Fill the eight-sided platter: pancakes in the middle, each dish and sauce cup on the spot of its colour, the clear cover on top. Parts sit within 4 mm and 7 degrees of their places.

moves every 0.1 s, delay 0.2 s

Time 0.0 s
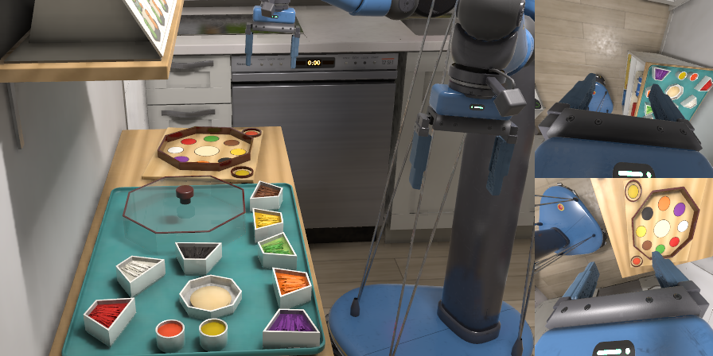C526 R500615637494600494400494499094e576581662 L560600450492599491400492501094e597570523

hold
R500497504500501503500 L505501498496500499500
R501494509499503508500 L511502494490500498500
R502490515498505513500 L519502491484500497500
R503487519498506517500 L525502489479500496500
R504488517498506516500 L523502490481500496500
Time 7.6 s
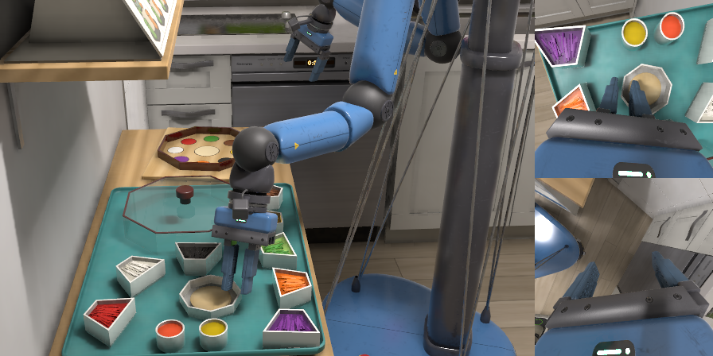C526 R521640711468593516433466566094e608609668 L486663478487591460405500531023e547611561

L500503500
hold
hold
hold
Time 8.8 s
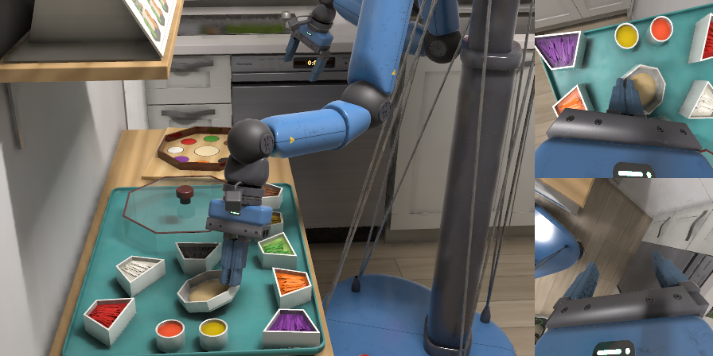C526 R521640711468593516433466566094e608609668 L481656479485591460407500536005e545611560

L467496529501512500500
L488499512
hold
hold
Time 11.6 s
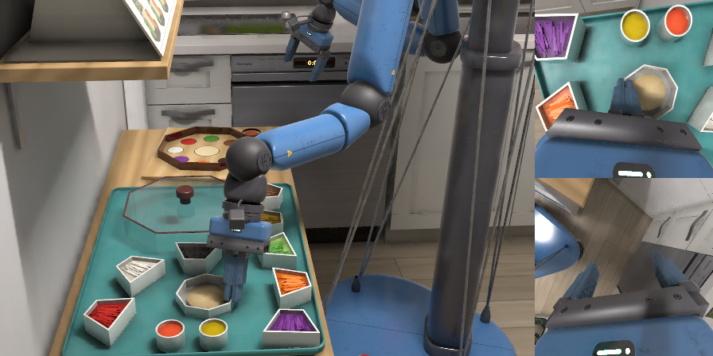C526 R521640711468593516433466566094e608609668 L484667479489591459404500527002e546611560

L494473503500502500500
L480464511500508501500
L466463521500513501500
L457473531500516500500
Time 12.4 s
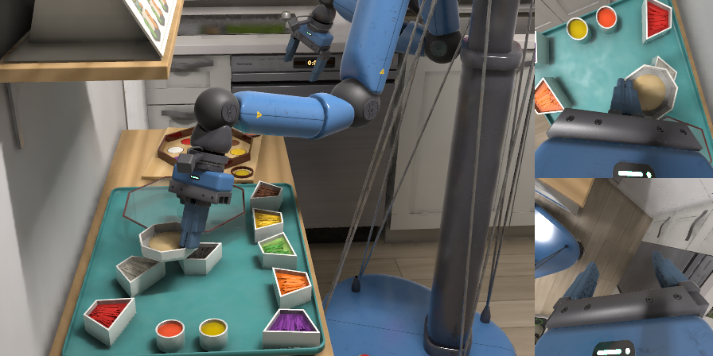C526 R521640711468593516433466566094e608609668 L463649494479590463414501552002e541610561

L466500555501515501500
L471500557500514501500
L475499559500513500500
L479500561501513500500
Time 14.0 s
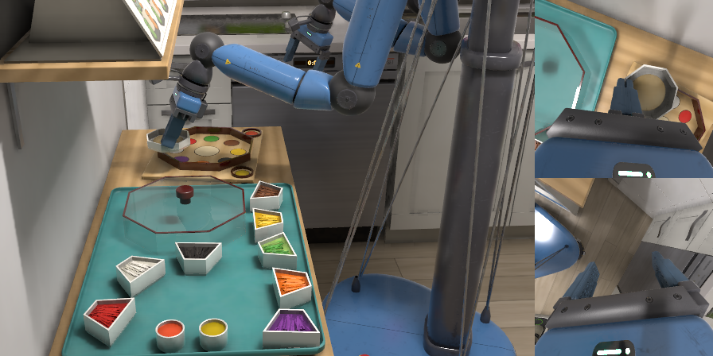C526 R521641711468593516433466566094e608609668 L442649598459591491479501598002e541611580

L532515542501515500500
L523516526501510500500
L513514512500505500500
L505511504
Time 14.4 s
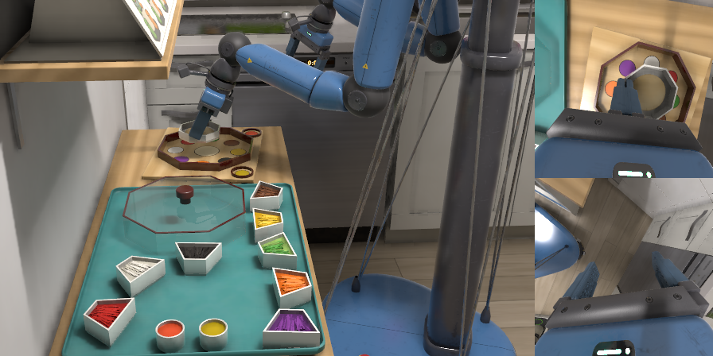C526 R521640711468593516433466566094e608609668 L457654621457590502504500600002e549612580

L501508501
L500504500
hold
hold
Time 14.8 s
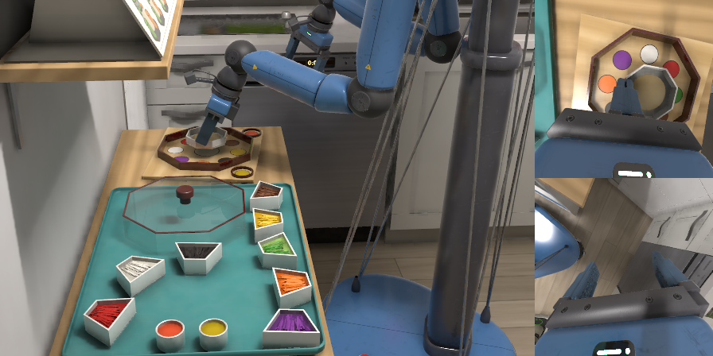C526 R521640711468593516433466566094e608609668 L458658623457590502506500600002e551612580

L500506500501501500500
L499512500
L499512499
L499510499
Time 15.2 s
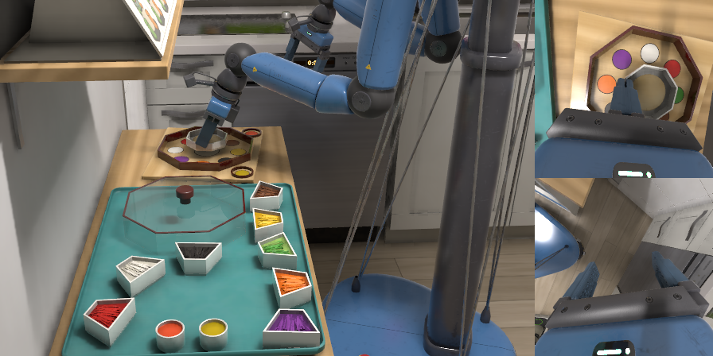C526 R521640711468593516433466566094e608609668 L458659623458590503507500600002e551612580

L500507500
L500504500500499500511
hold
L501500500500500500500
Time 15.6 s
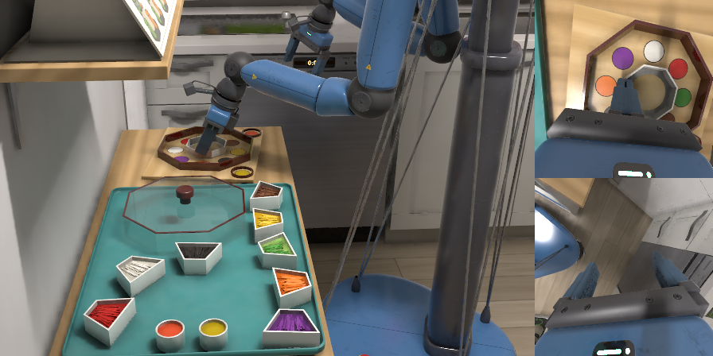C526 R521640711468593516433466566094e608609668 L458665623458590503507500600002e551612579

hold
L500500500
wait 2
L501487497500499499500
L502474491501497499500
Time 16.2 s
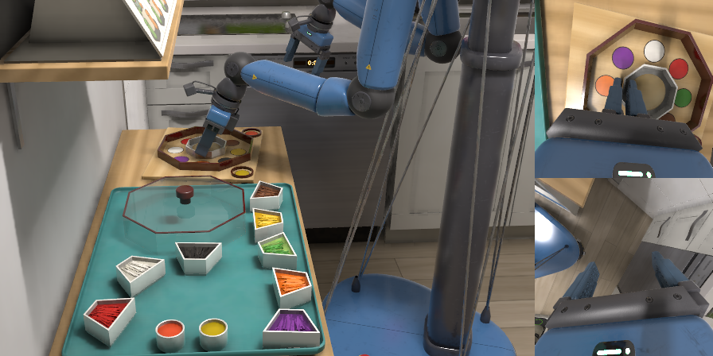C526 R521640711468593516433466566094e608609668 L458665623458590503507500600013e551612579

L505470475505491497500
L508473458508485495540
L510481447509481495540
L511491443509480495540
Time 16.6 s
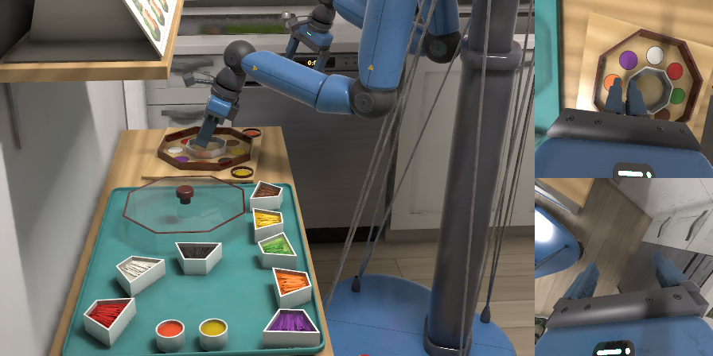C526 R521641711468593516433466566094e608609668 L459657620459591503503498600013e553613578

L512498440507479496540
L512500439506479498540
L513500439504479499540
L513500439501479500532
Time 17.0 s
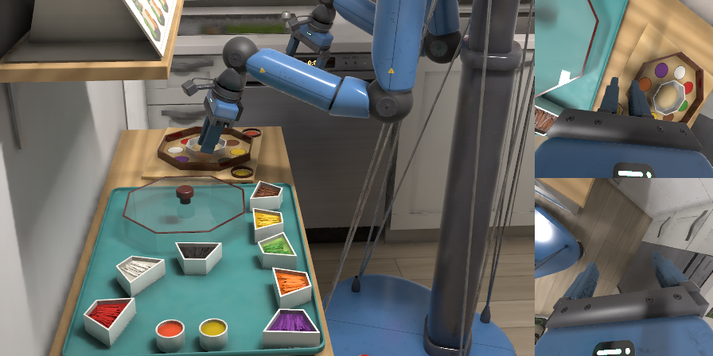C526 R521640711468593516433466566094e608609668 L464651593465594505470484594029e561613574

L514500438500479501500
L516501438499480501500
L518501438498480500500
L520500439499480500500
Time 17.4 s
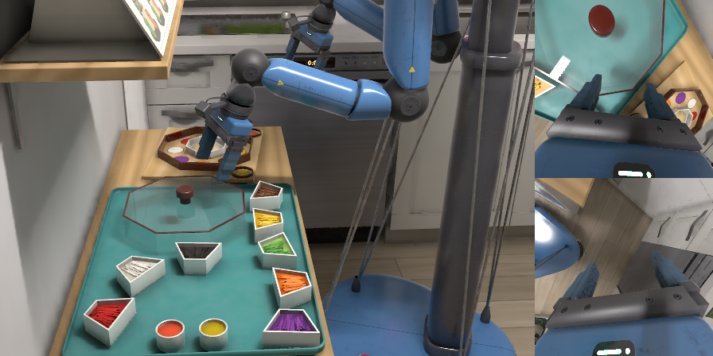C526 R521640711468593516433466566094e608609668 L470650567464593498443480580075e569612576

L522500440500480498500
L524501441501480496500
L526501442504480495500
L528502444506480494500
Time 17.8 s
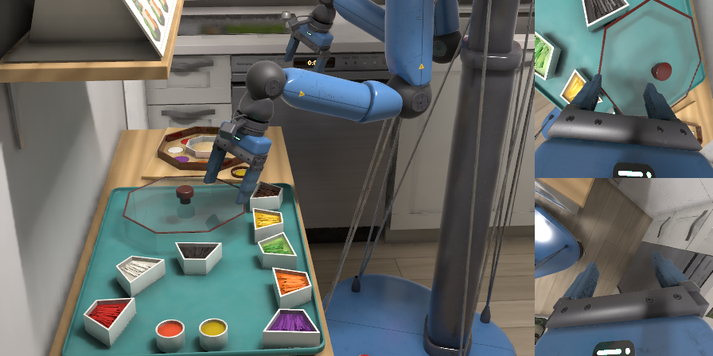C526 R521640711468593516433466566094e608609668 L479650540467594488422480559075e569612579

L529502445507479492500
L530501446509479490500
L531502448510479490500
L531505449509479490500
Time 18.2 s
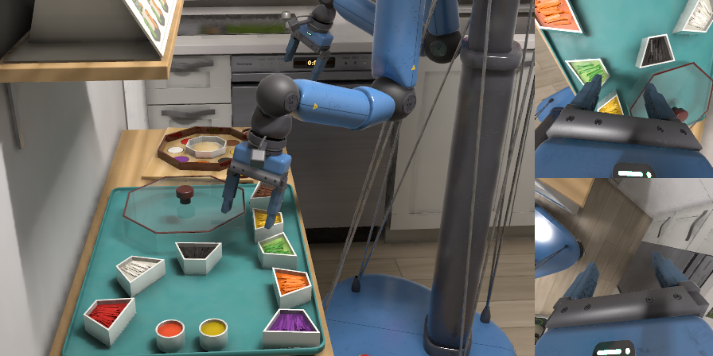C526 R521640711468593516433466566094e608609668 L489651519477597488408483535075e560613576

L530511452507479491500
L527515458505481492500
L518516472502487495500
L509513485500493497500
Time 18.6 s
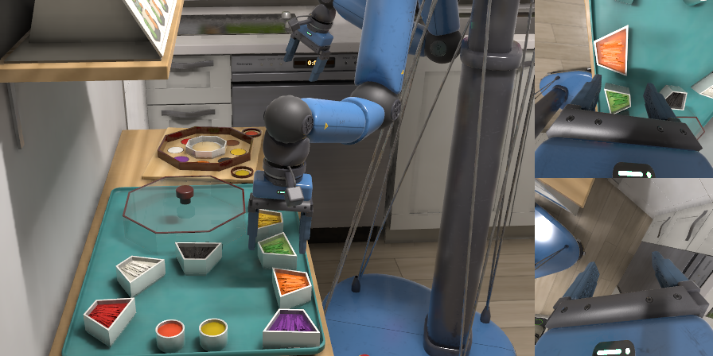C526 R521640711468593516433466566094e608609668 L504654494495600498400495499075e550611561

L503508494
hold
L500500500
hold
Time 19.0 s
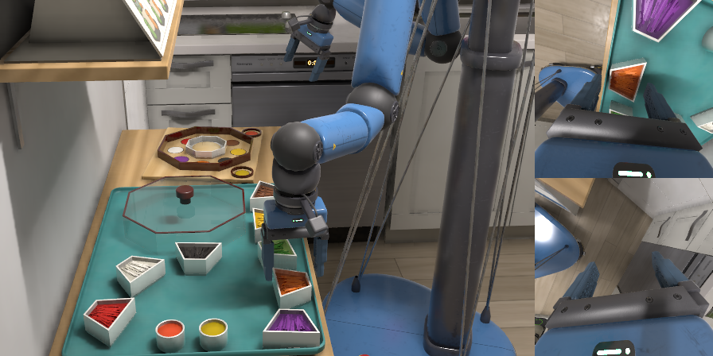C526 R521640711468593516433466566094e608609668 L509659486500600501401500486075e548610555

L500501500
L499506500
L499512500
L500513500
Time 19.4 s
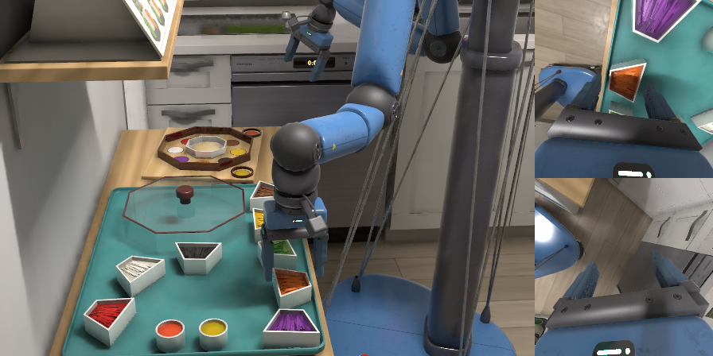C526 R521640711468593516433466566094e608609668 L509659486500600500401500486075e548610555

L500510500500500500473
L500505500
hold
L500500500
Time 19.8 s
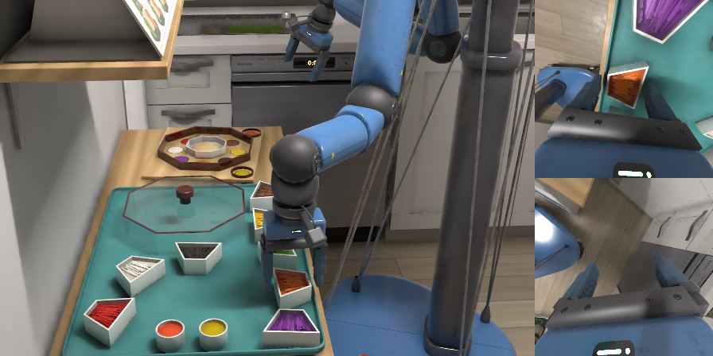C526 R521640711468593516433466566094e608609668 L509664486501600500401501486075e548610555

hold
hold
L500498500
L498487499500499500500
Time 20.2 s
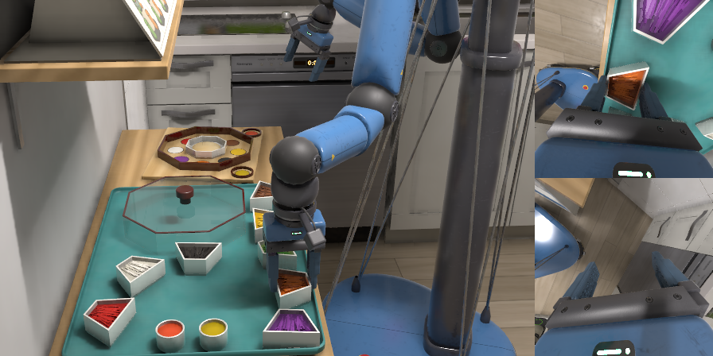C526 R521640711468593516433466566094e608609668 L509665486500600500401500486056e548610555

L492475499500498500500
L476468500499494500500
L459468502500489500500
L448476507500486500500
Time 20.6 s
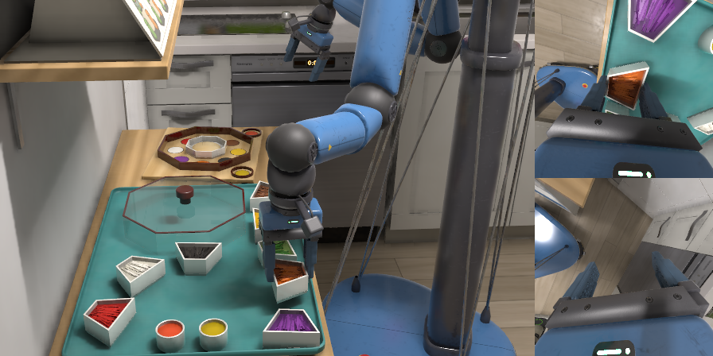C526 R521640711468593516433466566094e608609668 L508659486500600500401500484056e547610554

L443487514500485500500
L443494521500485501500
L446497527500486501500
L449499533500487501500
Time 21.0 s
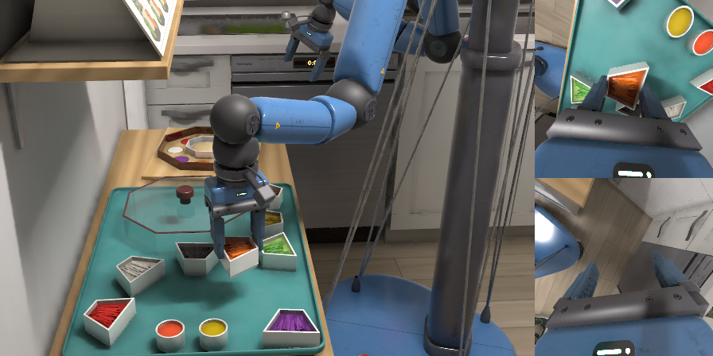C526 R521640711468593516433466566094e608609668 L486649489501600500406501465056e537606549

L452499538501487501500
L456499543501488500500
L460500547500488500500
L464500550500488501500
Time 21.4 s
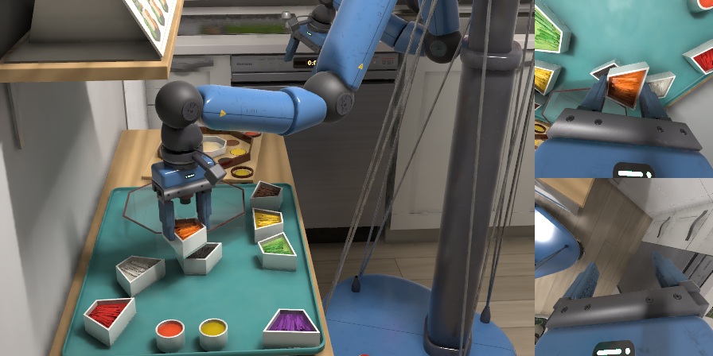C526 R521640711468593516433466566094e608609668 L461649505500600500417500445056e526603550

L468499552500489501500
L472499554501489500500
L476499556501489500500
L481499558500489500500
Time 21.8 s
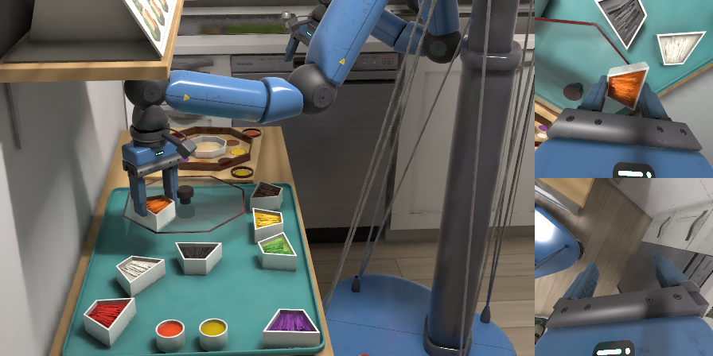C526 R521640711468593516433466566094e608609668 L445649528500600499428500431056e519602557

L486500560500489500500
L491500561501488501500
L495499561501488501500
L500499561501488500500
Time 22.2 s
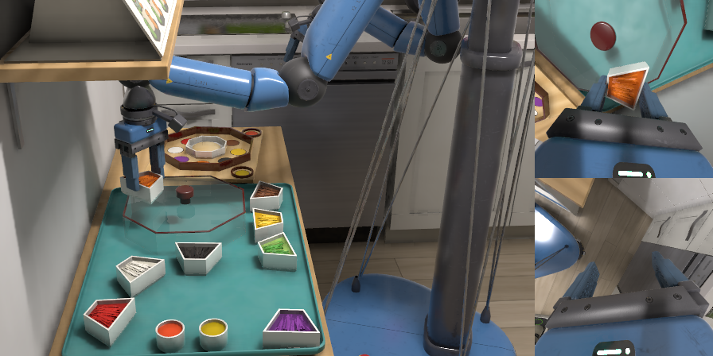C526 R521640711468593516433466566094e608609668 L438649550501600499439500421056e515601566

L505499561500487500500
L511499560500487500500
L517500559501486500500
L523500556501485500500
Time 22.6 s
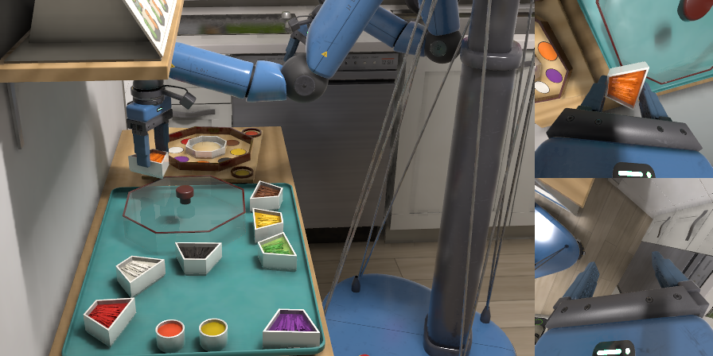C526 R521640711468593516433466566094e608609668 L438648581500600499457499410056e517602576

L529500553501485500500
L534502546501484500500
L534503538500485499500
L526503525500489499500
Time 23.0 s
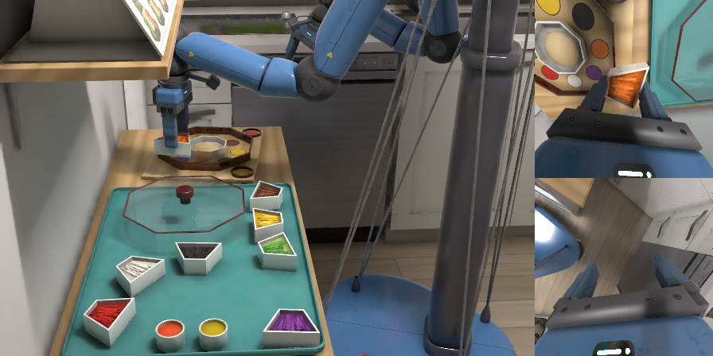C526 R521641711468593516433466566094e608609668 L447649603500600500475500403056e524605584

L516504513501493500500
L508506505
L502506501
hold
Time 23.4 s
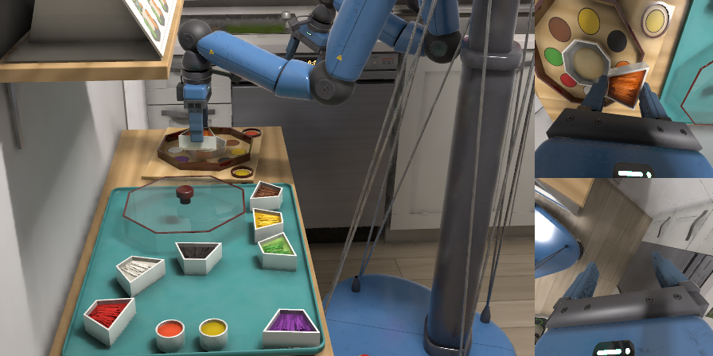C526 R521640711468593516433466566094e608609668 L459651615500600500493500400056e531608586

hold
hold
L501507500
L501515500
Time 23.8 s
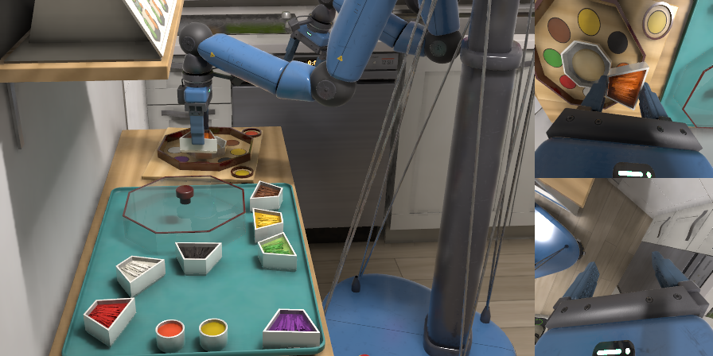C526 R521640711468593516433466566094e608609668 L459652615500600500493500400056e532608585

L500517499
L500515499
L500513500
L500511501
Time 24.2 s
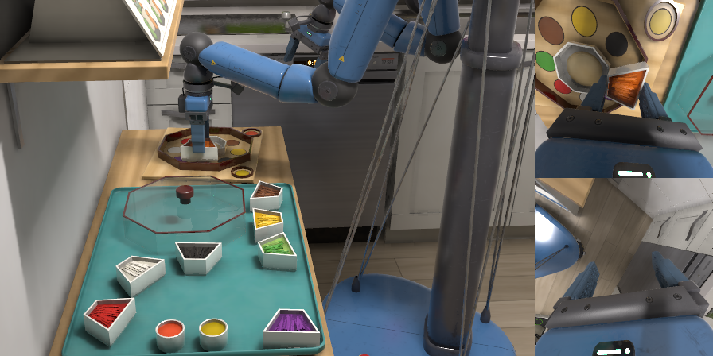C526 R521640711468593516433466566094e608609668 L459657615500600500493500400056e533608585

L500507500
L500504500499500500510
L500502500499500500509
hold
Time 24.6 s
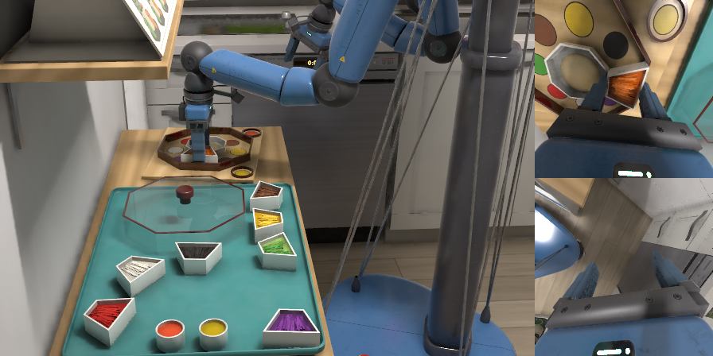C526 R521640711468593516433466566094e608609668 L459663615500600500493500400056e533609585

hold
hold
hold
hold
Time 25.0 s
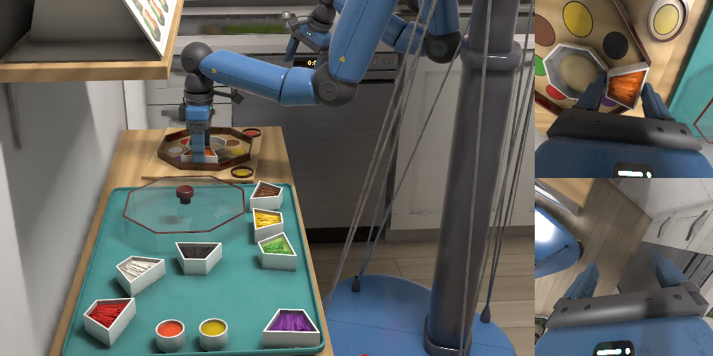C526 R521640711468593516433466566094e608609668 L459663615500600499493499400065e533609585

hold
L500486500
L499470499
L493456493501500501500
L486450484501500502500
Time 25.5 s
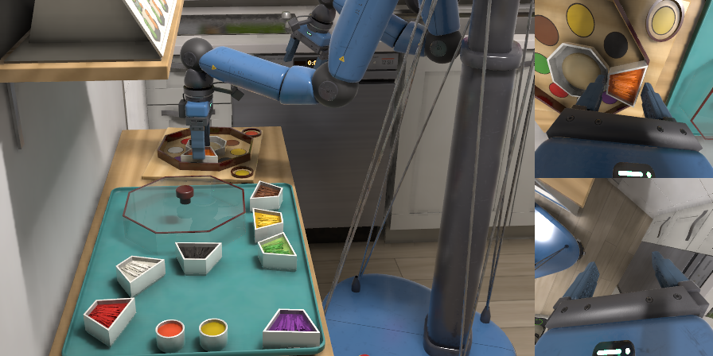C526 R521640711468593516433466566094e608609668 L459659615500600499493499400065e533609585

L477457471501499505500
L469469458502499508500
L468481448502499513500
L470490443500499517500
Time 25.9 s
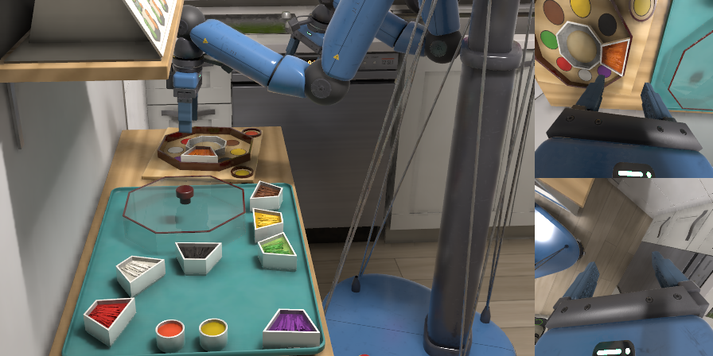C526 R521641711468593516433466566094e608609668 L452640606494600501494501400065e528607584

L476496440498499518500
L482498438497499517500
L489499436495498513500
L495500435494498509500
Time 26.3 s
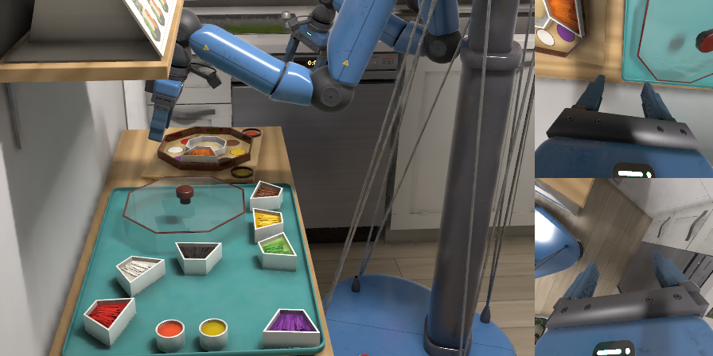C526 R521640711468593516433466566094e608609668 L439635580470595501495500400065e530608577

L502501434494498503500
L509501434494498497500
L516501436496498491500
L522502439499498486500
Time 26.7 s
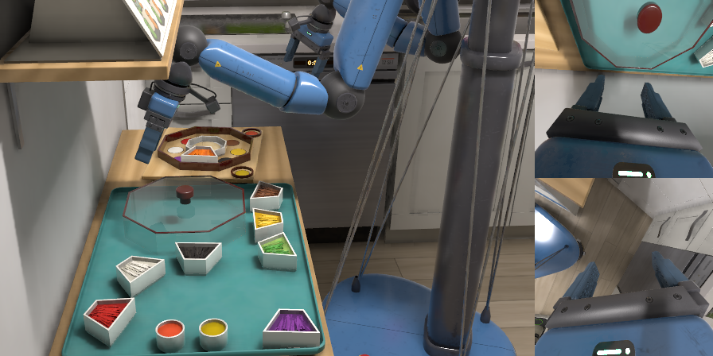C526 R521640711468593516433466566094e608609668 L439635551462592493498492400065e535609571

L529505443502499483500
L534510446504499482500
L538519452505499483500
L538528459505499486500
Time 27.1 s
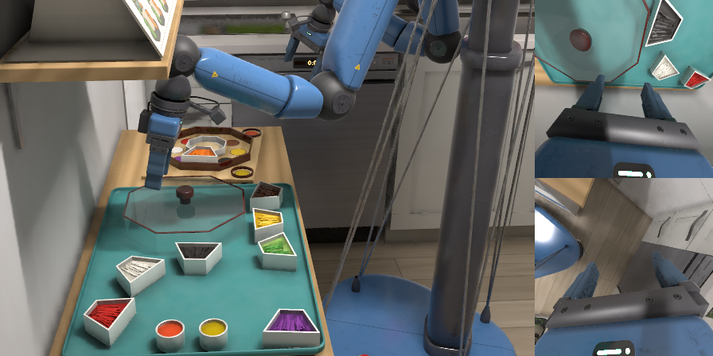C526 R521640711468593516433466566094e608609668 L449637525482598493498493400065e529607562

L532538469503499491500
L524543480501499496500
L514535490
L506522496500500499500
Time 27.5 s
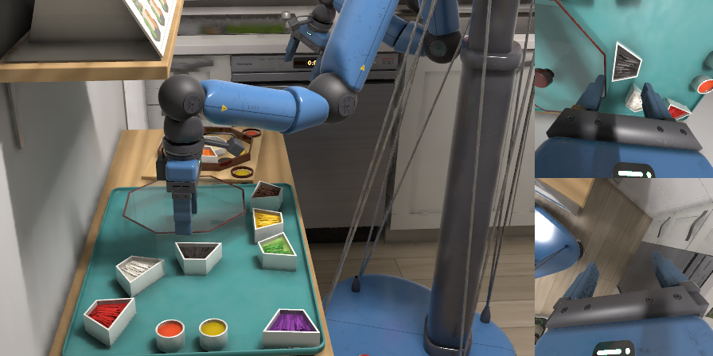C526 R521640711468593516433466566094e608609668 L464651509499600500498500400065e529605554

L502510499
hold
hold
hold
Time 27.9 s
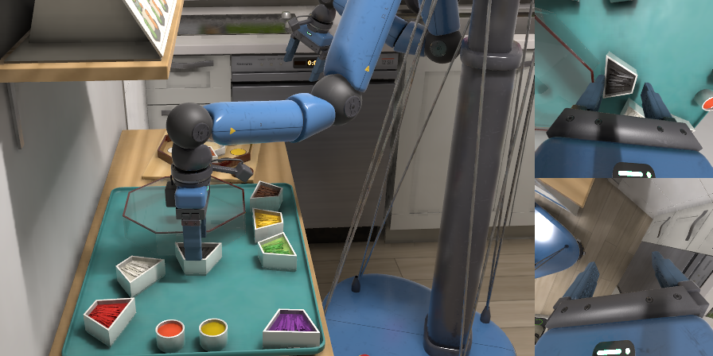C526 R521640711468593516433466566094e608609668 L467659507500600500498500400065e531606554

L500502503
L500504505
L500505504
L500506501
L500508500
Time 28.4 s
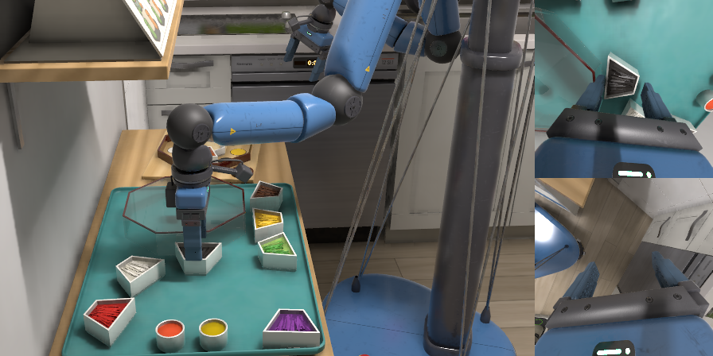C526 R521640711468593516433466566094e608609668 L467660508500600500498500400065e531606555

L500508500
L500507500
L500504500500500500483
L500501500
